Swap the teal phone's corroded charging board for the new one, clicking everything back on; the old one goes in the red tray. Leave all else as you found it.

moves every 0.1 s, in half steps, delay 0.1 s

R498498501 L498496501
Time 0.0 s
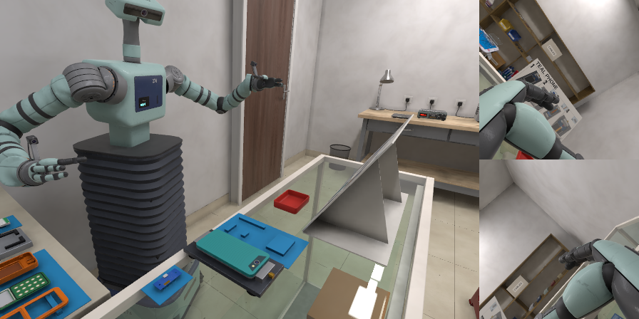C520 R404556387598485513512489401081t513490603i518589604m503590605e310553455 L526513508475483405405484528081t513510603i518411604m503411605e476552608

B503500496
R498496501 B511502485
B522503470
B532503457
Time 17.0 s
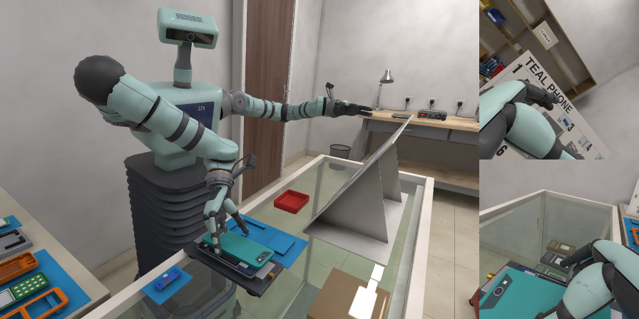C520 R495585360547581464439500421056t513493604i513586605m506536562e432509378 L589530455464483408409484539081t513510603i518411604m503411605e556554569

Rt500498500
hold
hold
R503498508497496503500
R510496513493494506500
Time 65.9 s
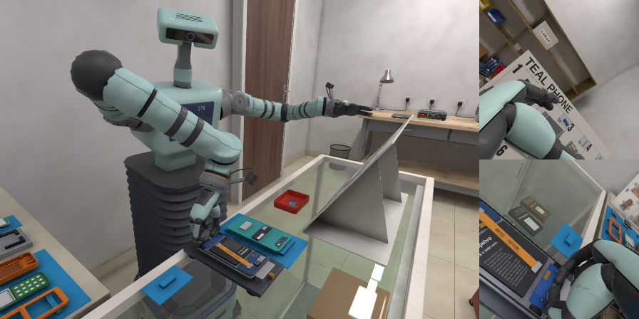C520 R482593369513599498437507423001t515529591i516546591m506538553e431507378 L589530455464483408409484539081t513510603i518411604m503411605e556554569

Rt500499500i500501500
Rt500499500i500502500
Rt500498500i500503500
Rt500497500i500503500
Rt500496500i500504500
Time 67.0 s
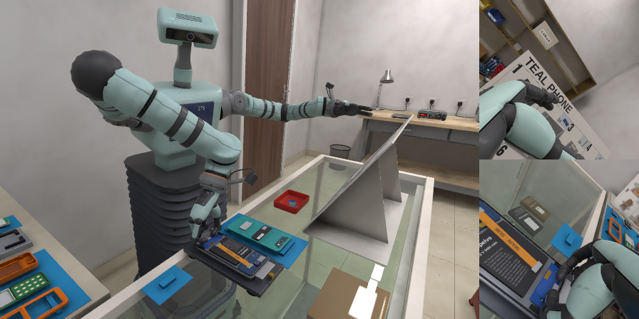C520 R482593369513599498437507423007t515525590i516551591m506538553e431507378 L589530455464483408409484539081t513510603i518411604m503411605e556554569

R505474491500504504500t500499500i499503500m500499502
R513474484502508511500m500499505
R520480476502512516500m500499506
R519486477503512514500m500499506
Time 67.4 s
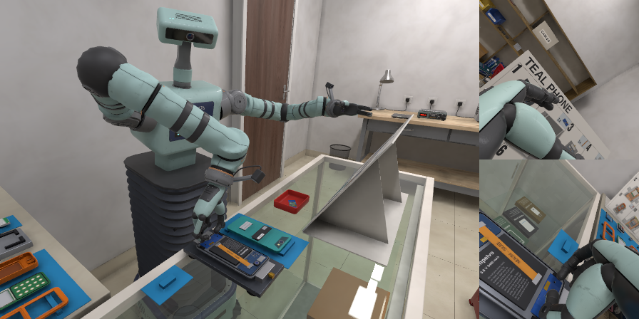C520 R484589366507600498433504426008t515524590i515554591m506537556e433505380 L589530455464483408409484539081t513510603i518411604m503411605e556554569

R515490482502510511500i500501501m500500504
Rm500500503
hold
R496498500500500500500
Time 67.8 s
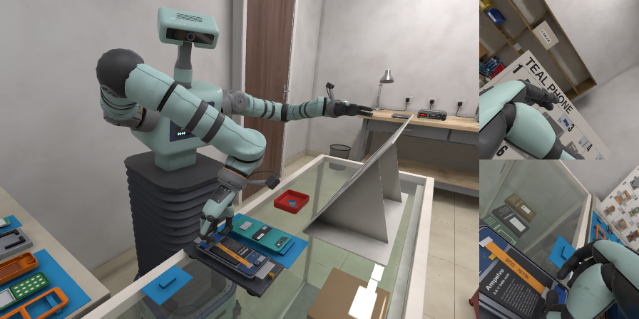C520 R487587363500600500429500430009t515524590i515555592m506536561e440506382 L589531455464483408409484539081t513510603i518411604m503411605e556554569

hold
R498498499
R498500499
R497510501
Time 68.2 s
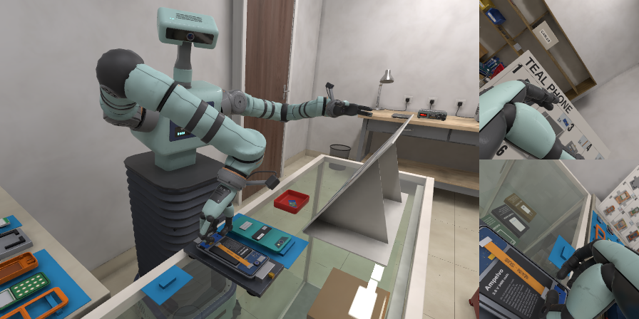C520 R487587363500600500429500430009t515524590i515555592m506536562e440506382 L589530455464483408409484539081t513510603i518411604m503411605e556554569

R497520501
R498522499
R498516499
R497508501
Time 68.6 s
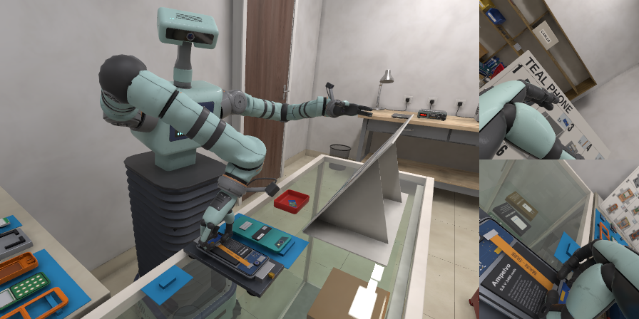C520 R487592363499600500429500430009t515524590i515555592m506536562e441508382 L589530455464483408409484539081t513510603i518411604m503411605e556554569

hold
hold
Rt500503500i500498500
Rt500505500i500496500
hold
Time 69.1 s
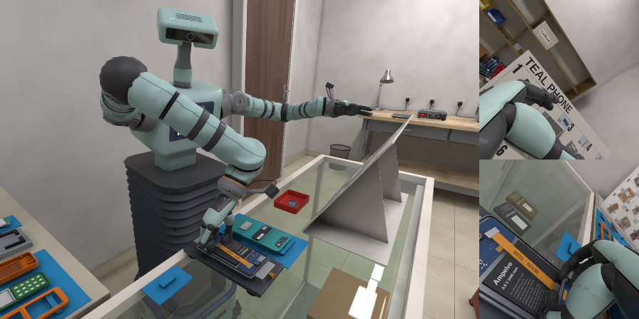C520 R487592363500600500429499430007t515525590i515554591m506536562e441509382 L589530455464483408409484539081t513510603i518411604m503411605e556554569

Ri500496501
Ri500496501
Rt500498500i500499500
Rt500501498i500498498m500500499
Rm500500497
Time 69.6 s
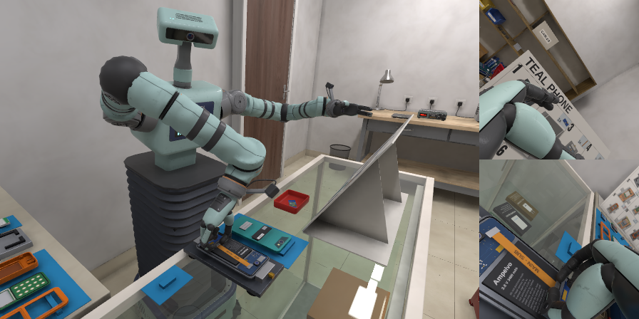C520 R487592363500600500429500430003t515527591i515550592m506536562e441509382 L589530455464483408409484539081t513510603i518411604m503411605e556554569

Ri500498499
Rt500503499i500496499m500500497
Rt500504499m500500497
Ri501495499
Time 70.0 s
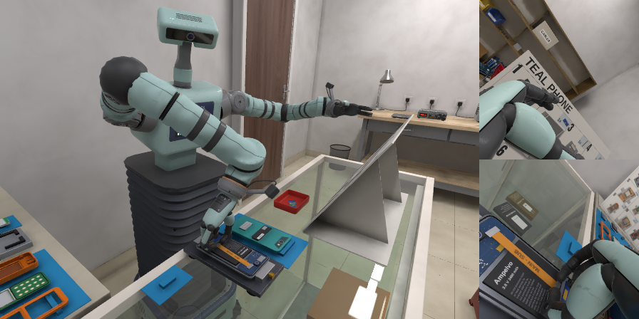C520 R487593363500600500429499430003t515527589i515550590m506536559e441509382 L589530455464483408409484539081t513510603i518411604m503411605e556554569

Rm500500497
R497498501t501505498
R494488504501496498500m500500497
R489478506501494498500
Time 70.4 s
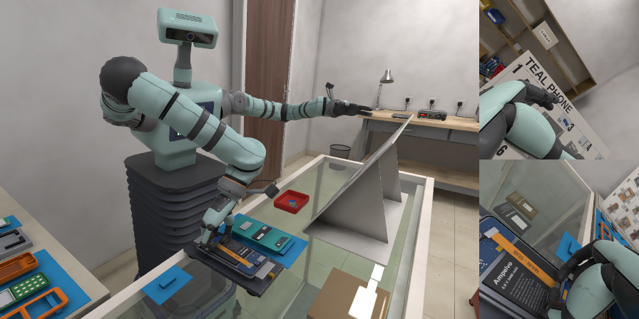C520 R487592363500600500429499430003t515527590i515550591m506536555e441509382 L589530455464483408409484539081t513510603i518411604m503411605e556554569

R482482508500490500500
R477494508500486500500t500506498i501495497m500501499
R484498507500490500500
hold
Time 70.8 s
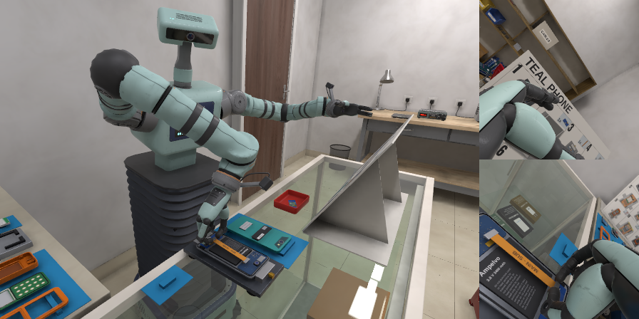C520 R484590365500600500435500424003t515527590i516550591m506537553e437506381 L589530455464483408409484539081t513510603i518411604m503411605e555554569

hold
hold
R497500501498502493500
R497504503497504486500
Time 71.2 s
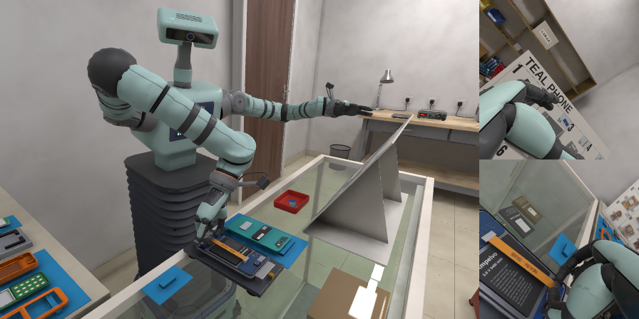C520 R484590365500600500436500424003t515527590i516550591m506537553e437505381 L589530455464483408409484539081t513510603i518411604m503411605e556554569

R497506503497504486500
R496506500498502489500
R498506499
R497506501
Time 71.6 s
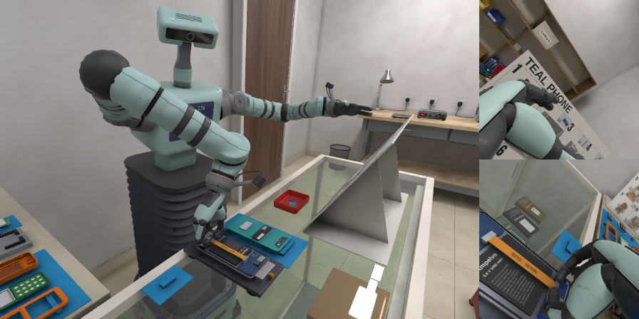C520 R484592365509600498434504425003t515527590i516550591m506537553e434507379 L589530455464483408409484539081t513510603i518411604m503411605e555554569

R497504501
hold
hold
Rt500503499i500497499
Rt499500500i500499500
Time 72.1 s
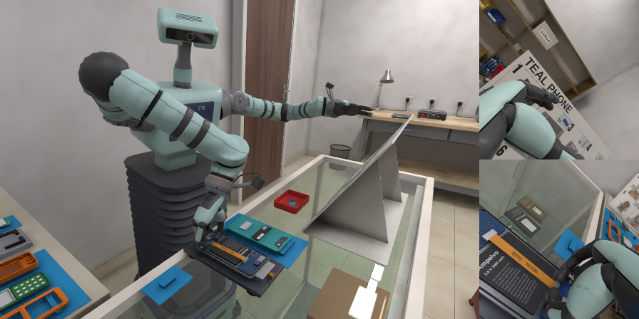C520 R484593365510599498434505425004t515527590i516550591m506537553e434507379 L589530455464483408409484539081t513510603i518411604m503411605e556554569

Rt500499500i500501500
Rt500498500i500502500
Rt500497500i500503500
Rt500497500i500503500
Ri500503500
Ri500503500
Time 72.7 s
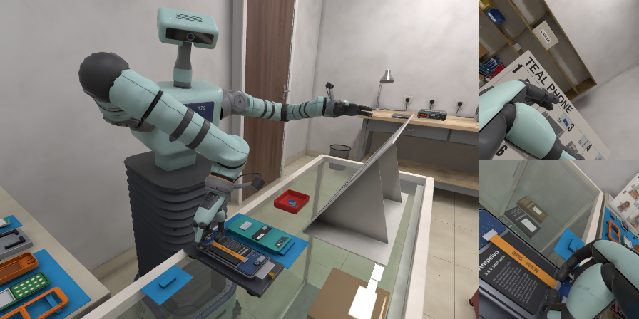C520 R484593365510599498434505425007t515525590i516552591m506537553e434507379 L589530455464483408409484539081t513510603i518411604m503411605e556554569

hold
Ri500501500
Ri500499500
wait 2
R504484500
R513472499501500503500t500497500i500504500m500500501
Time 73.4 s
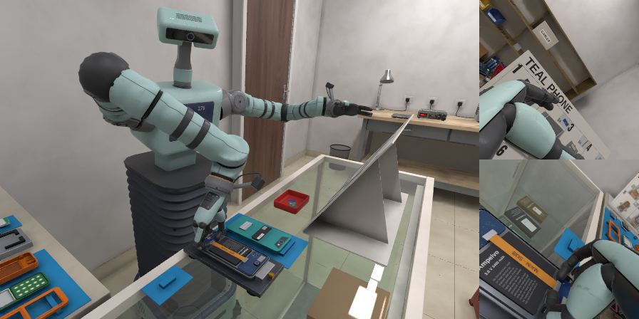C520 R484593365510599498434505425009t515524590i516553591m506537553e434507379 L589530455464483408409484539081t513510603i518411604m503411605e556554569

R536478497503494510500t499491501i498510501m500499505
R555490496503488514500t498488501i498513500m500500505
R548502497502490511500t498490500i498510500m500500505
R530508499500494506500m500500505
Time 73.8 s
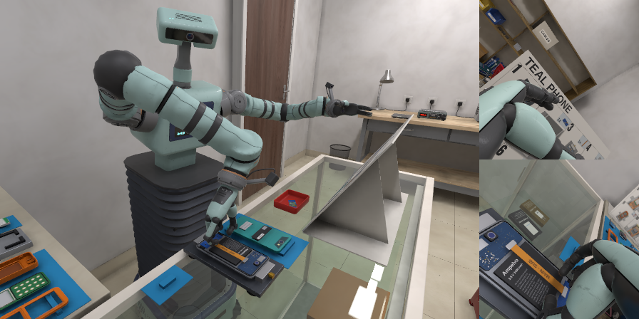C520 R492589365503600500437502422021t514516591i514562591m506537557e441507382 L589530455464483408409484539081t513510603i518411604m503411605e556554569

R513510499t500498499
R503510499500500500500
R498510499500500500500
R498508499
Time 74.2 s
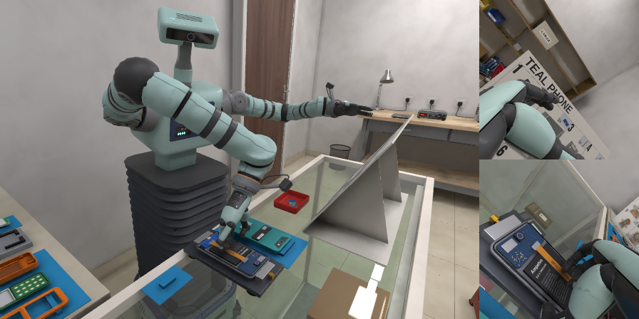C520 R496592364500600500439500421028t513511590i513567591m506536561e447509384 L589530455464483408409484539081t513510603i518411604m503411605e556554569

R498510499m499500501
R498512499i499501502
R498512499
R498512499i499501504
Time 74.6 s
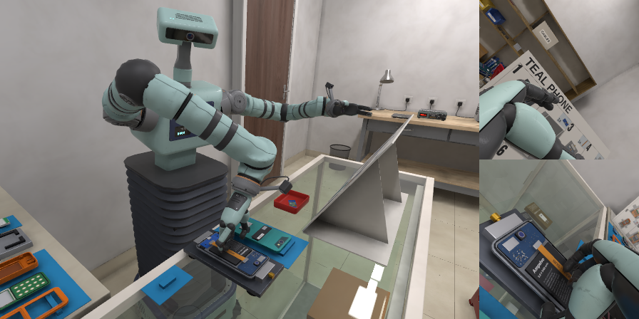C520 R496593364500600499439499421028t513511590i513567589m505536562e447510384 L589530455464483408409484539081t513510603i518411604m503411605e556554569

R498512499
hold
Ri499501505
hold
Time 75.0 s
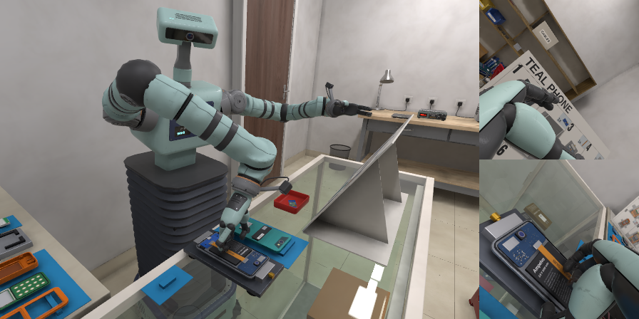C520 R496593364500600498439498421028t513511590i513567589m505536562e448511384 L589530455464483408409484539081t513510603i518411604m503411605e556554569

R500510500
R499498502i499502505
R501486509t500502500i500498503
R507478533i500497500m500500499
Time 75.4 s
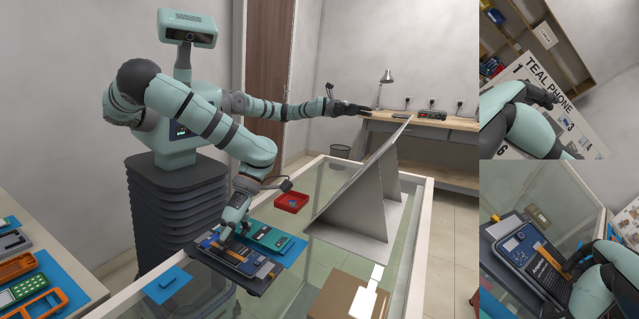C520 R497592364499600499439499421029t513511590i513568593m505536562e448510385 L589531455464483408409484539081t513510603i518411604m503411605e556555569

R514474559t500505500i501494497m501500498
R519480578t500505499i501495497m501500497
R523492584t500501500i500500499m500500501
R519504567t500498500
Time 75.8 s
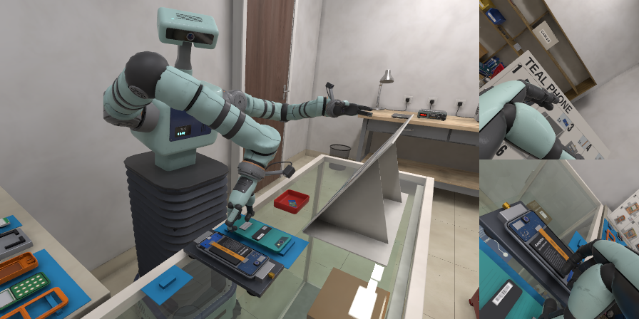C520 R501588378500600499439500421021t513516590i514563591m506537560e451506388 L589530455464483408409484539081t513510603i518411604m503411605e556554569

R511510545
R505506521
hold
hold
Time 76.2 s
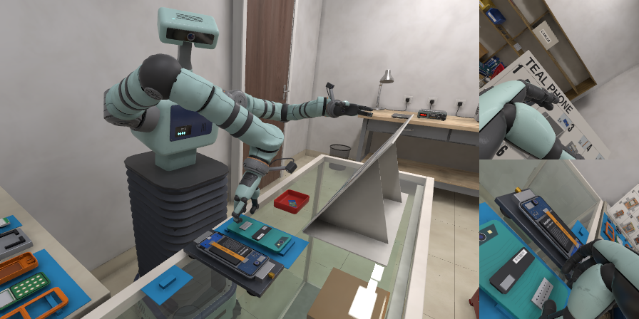C520 R504590386500600500439500421024t513513590i513565591m505536562e456507392 L589530455464483408409484539081t513510603i518411604m503411605e556554569

hold
R496514500
R496530500
R496530500
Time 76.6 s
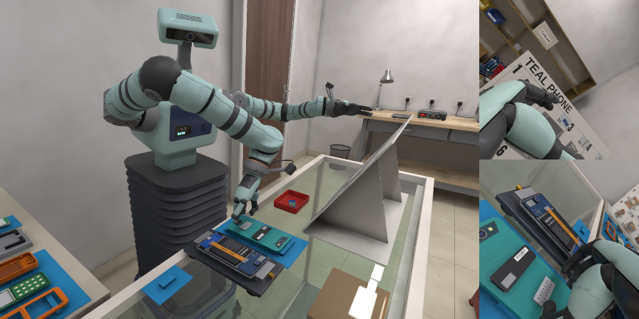C520 R503592386500600500439500421025t513513590i513565591m505537562e456508392 L589530455464483408409484539081t513510603i518411604m503411605e556554569

R496520500
R496510500
hold
Rt501500500
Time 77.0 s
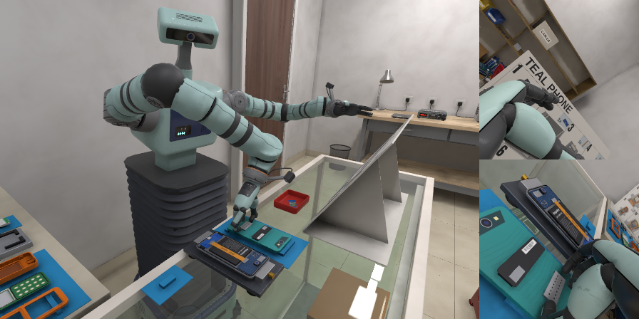C520 R503596386500600500439500421025t513513590i513565591m505537562e457512391 L589530455464483408409484539081t513510603i518411604m503411605e556554569

Rt500502500i500498501
Rt501504500i501496501
hold
Rt500503500i500495500
Rt500502500i500495500
